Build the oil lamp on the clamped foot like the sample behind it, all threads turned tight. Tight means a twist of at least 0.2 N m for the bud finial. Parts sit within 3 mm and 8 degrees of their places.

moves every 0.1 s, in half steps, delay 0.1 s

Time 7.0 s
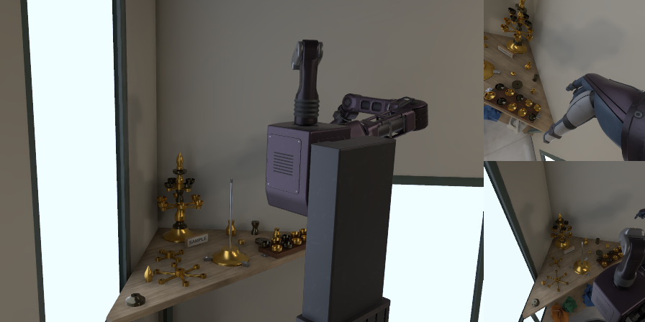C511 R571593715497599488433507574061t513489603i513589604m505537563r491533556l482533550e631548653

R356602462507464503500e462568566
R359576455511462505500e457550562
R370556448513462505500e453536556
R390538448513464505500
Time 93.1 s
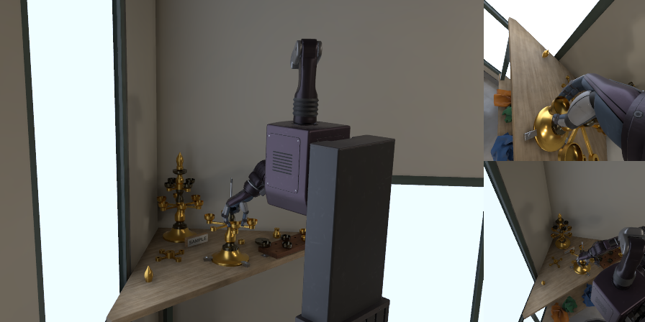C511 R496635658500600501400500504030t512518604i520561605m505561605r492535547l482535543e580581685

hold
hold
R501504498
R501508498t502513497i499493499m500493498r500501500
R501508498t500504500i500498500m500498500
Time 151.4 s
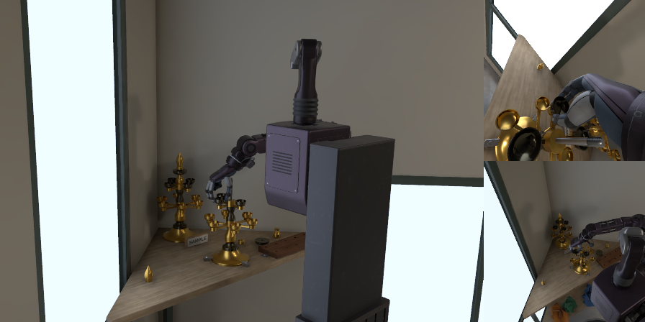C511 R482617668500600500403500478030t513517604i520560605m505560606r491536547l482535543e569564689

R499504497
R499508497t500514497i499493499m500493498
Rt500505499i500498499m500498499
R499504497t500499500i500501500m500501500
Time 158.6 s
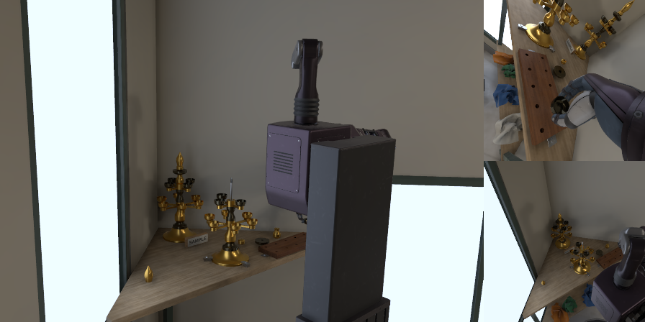C511 R559646716501600501400500508030t513518604i520560605m506560605r492534549l482533544e615567672

R400440459
R401440457497502501500
R403442458498504499500
R402442455500506500500
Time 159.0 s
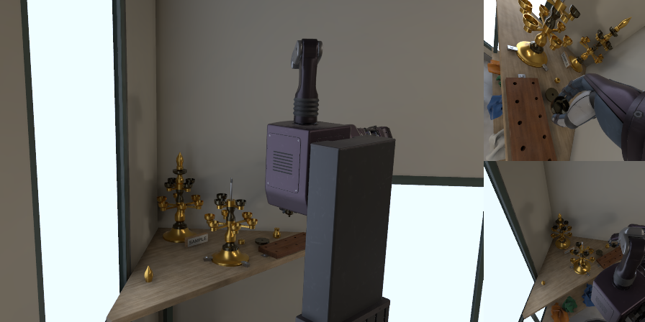C511 R542636709500600501400500509030t513518604i520560605m506560605r492535548l482534543e613566673

R403442451500508500500
R405444448499510502500
R406446444499510502500
R408446440499512502500
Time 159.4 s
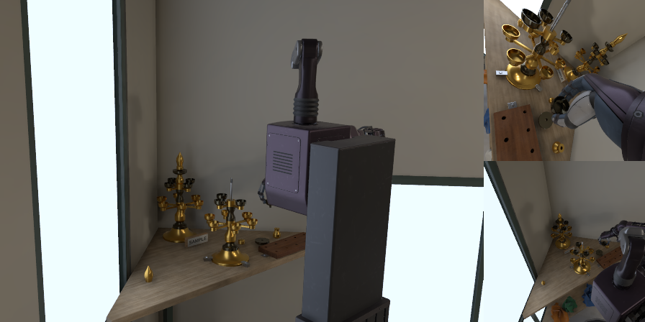C511 R521624699500600501401500515030t513518604i520560605m506560605r492535548l482534543e606568677

R412448440500514500500
R419452440500516500500
R430464449500516500500
R449484462499514502500
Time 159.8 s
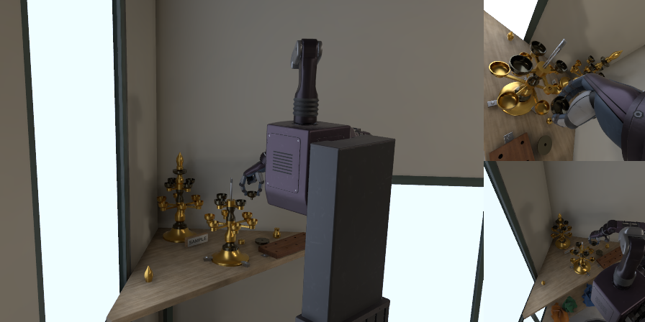C511 R507615689500600501403500523030t513518604i520560605m506560605r492535548l482534543e595571683

R469500476499510502500
R488504488500506500500
hold
hold
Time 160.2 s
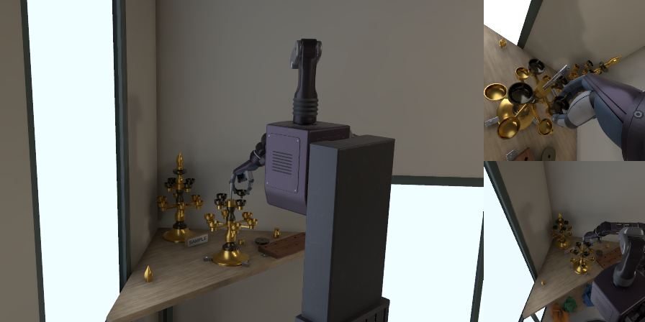C511 R501615685500600501404500529030t513518604i520560605m506560605r492535548l482534543e591573684

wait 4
R501500498
hold
hold
R499500497
hold
hold
R499504497
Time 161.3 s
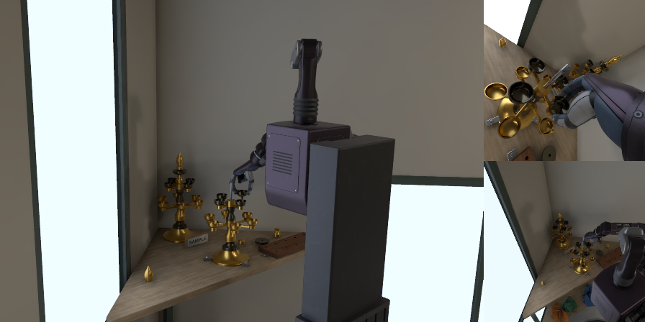C511 R501615685500600501404500529030t513518604i520560605m506560605r492535548l482534543e591573684

R498510499
R498512499
R498510499
R497506497
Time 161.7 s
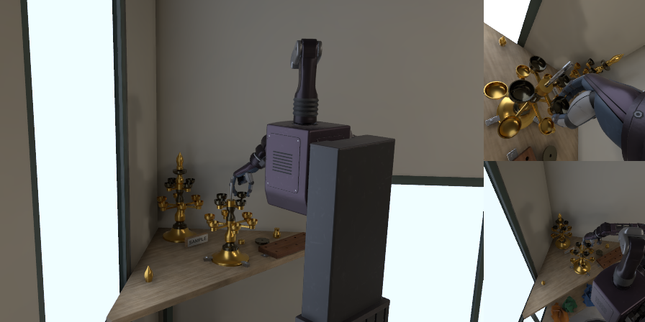C511 R501617685500600501404500529030t513518604i520560605m506560605r492535548l482534543e591574684

hold
hold
hold
R501504498
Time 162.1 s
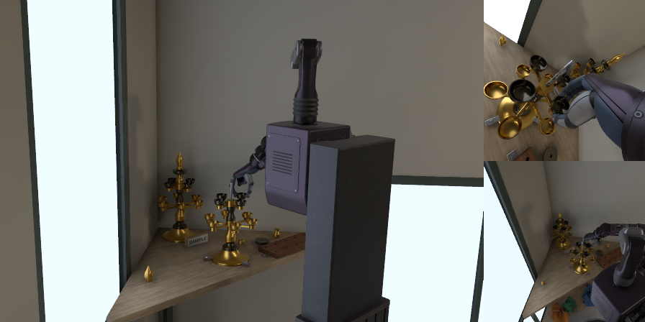C511 R501617685500600501404500529030t513518604i520560605m506560605r492535548l482534543e590574684

R501508498t501513497i499493498m500493497r500501499l500501500
Rt500504499i499498499m500498499r500501500
R499504497t500499500i500501500m500501500r500499500l500499500
Rt500497500i500503500m500503500r500499500l500499500
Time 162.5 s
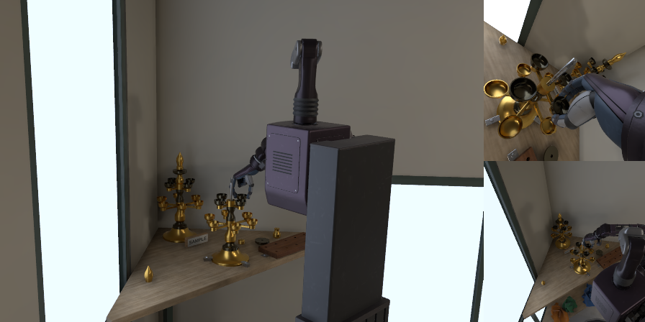C511 R501619685500600501404500529033t512516604i520561605m506561605r492535547l482534543e591575684

Rt500496500i500505500m500505500
Rt500491500i500510500m500510500r500500503l501500503
Rt500494500i500507500m500507500r500499503
Rr500499506l501499505
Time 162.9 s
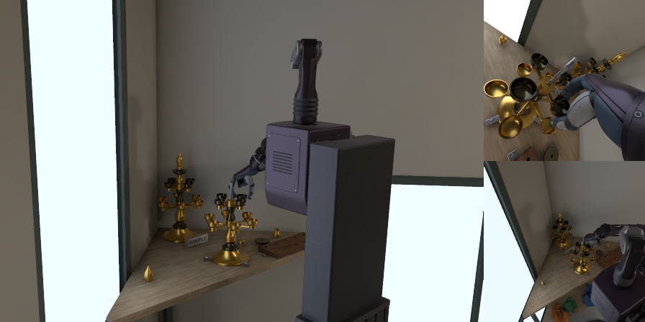C511 R501619685500600501404500529049t512508604i520570605m506570605r492534550l482533546e591575684

hold
R499484497l500500503
R499458497r500500502l500500501
R506452507t500506500i499494500m500495500l500500501
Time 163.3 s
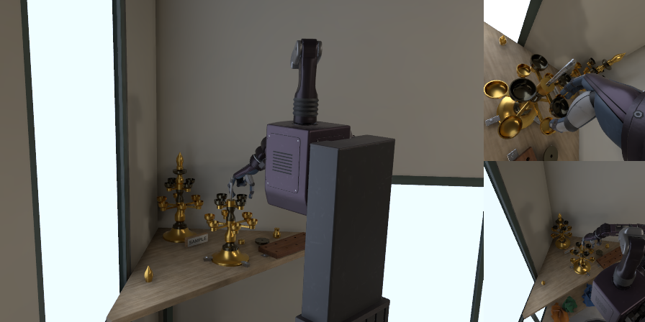C511 R501614685500600501404500529050t512508604i520570605m506570605r492533555l482533549e591574684

R518472520l500500501
R534506538m500495500
R551536556t501503500m500499500r500501500
R561554566498500499500t501509499i500496500m499496499r500501499l500500499
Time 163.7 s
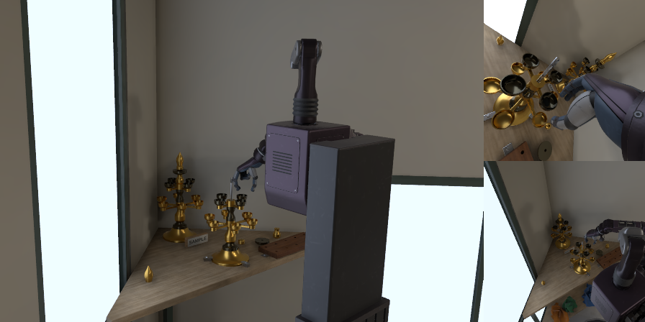C511 R509617694500600501404500529038t513515604i520564605m506565605r492534555l482533550e596571682

R566560571t500503500i500498500m500498500r500501500l501500500
R564560570t500498500i501500500m500499500r500500501
R562562571i500502500l500500501
R562564571m500501500
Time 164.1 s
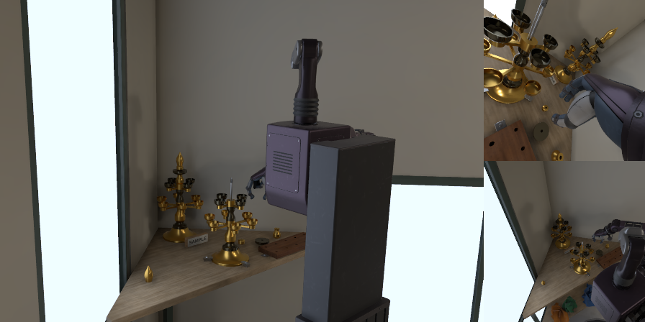C511 R520627706500600500404500529035t513515604i520563605m505563605r492534555l483533550e604571679

R560566570t500499500
R559566572
R555568572e488520502
R550568568e477522508
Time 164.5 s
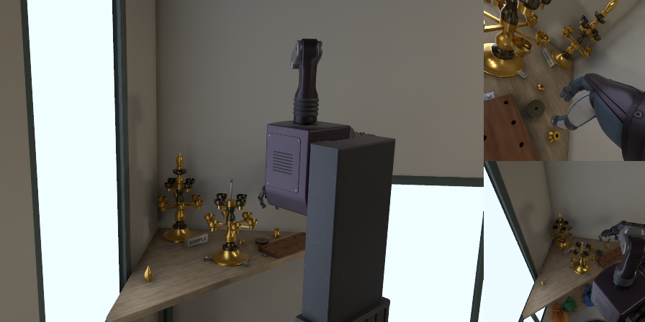C511 R532641721500600499404500529037t513514604i520564605m505564605r492534556l482533550e604574678

R545568564e471534507
R534564549
R521558528
R509542510
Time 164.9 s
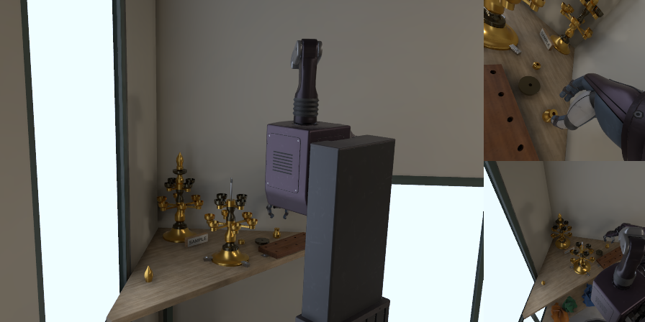C511 R539653731500600499404500529037t513514604i520564605m505564605r492534556l482533550e598581679

hold
R499506497
hold
hold
hold
